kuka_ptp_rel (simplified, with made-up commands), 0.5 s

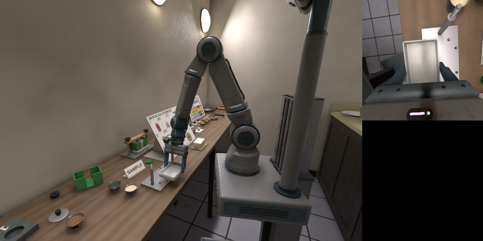R joints 4 19 -5 144 51 23 -128, 374 12 64, 8 27 -96, 94 -34 -1, 83. Torso joints 564. Base. Camera 226 736 516, 15 -95 -27, -99 -15 -1

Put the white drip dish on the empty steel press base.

PTP_REL {A1 0.47, A2 3.12, A3 -1.05, A4 -5.23, A5 -2.17, A6 1.93, A7 1.28}
GRIP(76.0)
